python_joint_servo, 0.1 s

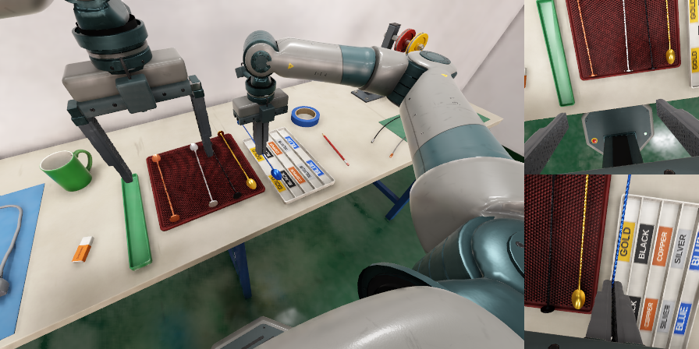R joints 88 48 -80 113 -89 98 -114, 555 -247 86, 0 0 -100, -2 -100 0, 3. L joints 111 16 -81 112 -66 95 -81, 442 -13 245, 0 0 -100, 0 -100 0, 128. Torso joints 644. Camera 126 -37 516, 59 -30 -75, -45 -89 0
right.servo_j([1.529, 0.837, -1.404, 1.980, -1.548, 1.703, -1.982])
right.gripper.move(0.003)
left.servo_j([1.933, 0.271, -1.417, 1.960, -1.154, 1.661, -1.405])
left.gripper.move(0.128)
torso.move(0.644)

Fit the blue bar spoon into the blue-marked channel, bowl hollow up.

right.servo_j([1.509, 0.986, -1.400, 1.998, -1.557, 1.688, -2.124])
right.gripper.move(0.000)
left.servo_j([1.931, 0.271, -1.418, 1.961, -1.155, 1.660, -1.405])
